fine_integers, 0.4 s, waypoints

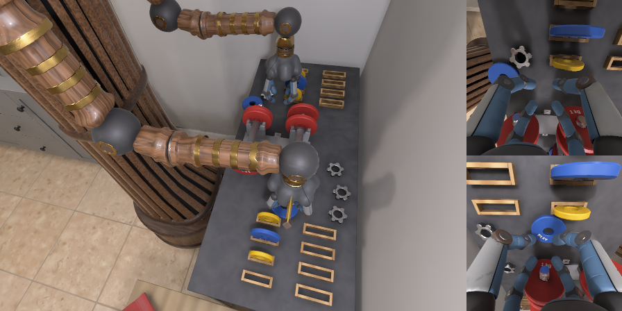R 600 -200 875, 0 18 -98, -71 69 13, 52, tips 0 -37 178, 36 0 178, 0 35 178, -36 0 178. L 502 206 880, -1 -8 -100, 67 74 -6, 53, tips 0 37 179, 36 0 179, 0 -35 179, -38 0 179. Base. Camera 583 -547 1621, -21 50 -84, 96 26 -9
60035,-20019,87488,-11842,28187,2568,5241,0,-3653,17823,3591,12,17794,9,3549,17814,-3575,38,17823,50239,20632,87981,11220,29121,-1186,5272,0,3709,17905,3631,2,17922,-24,-3523,17926,-3757,-23,17927,0,0,0

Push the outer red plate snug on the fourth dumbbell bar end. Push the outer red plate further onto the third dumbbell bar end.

60086,-19477,86541,-11082,26944,5921,4796,0,-3442,17836,3354,12,17776,9,3284,17794,-3259,38,17802,58734,18921,86464,11127,27062,-5774,4938,0,3408,17855,3558,2,17911,-21,-3495,17904,-3397,-23,17830,38,-4,-5
